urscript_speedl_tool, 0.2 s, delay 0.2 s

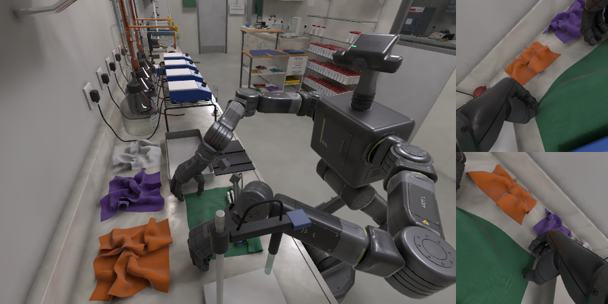R -113 530 507, 0 100 0, -94 0 -35, 43, tips 15 18 125, 21 75 126, 4 76 125, -13 76 122, -28 78 110. L -46 531 306, -2 100 0, 98 2 18, 0, tips 15 -37 125, 21 -50 126, 4 -48 126, -13 -48 122, -28 -49 109. Base. Camera 547, 1 57 82, 100 -2 0

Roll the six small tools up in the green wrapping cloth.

speedl(in_tool([0.003, 0.000, 0.007, 0.00, 0.00, 0.00]), a=5) # right
rq_move(142) # right
set_thumb([0.000, 0.000, 0.000]) # right
set_index([0.000, 0.000, 0.000]) # right
set_middle([0.000, 0.000, 0.000]) # right
set_ring([0.000, 0.000, 0.000]) # right
set_little([0.000, 0.000, 0.000]) # right
speedl(in_tool([0.000, 0.002, 0.000, 0.00, 0.00, 0.00]), a=5) # left
rq_move(255) # left
set_thumb([0.000, 0.000, 0.000]) # left
set_index([0.000, 0.000, 0.000]) # left
set_middle([0.000, 0.000, 0.000]) # left
set_ring([0.000, 0.000, 0.000]) # left
set_little([0.000, 0.000, 0.000]) # left
set_base([0.000, 0.000, 0.00])
